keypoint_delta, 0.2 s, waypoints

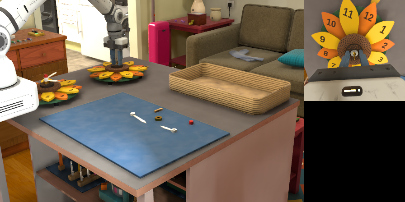R -181 551 1949, 1 100 0, 84 -1 -53, 29. Base. Camera 625, -1 36 93, 100 2 0

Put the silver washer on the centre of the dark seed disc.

R500500500496500503504500497
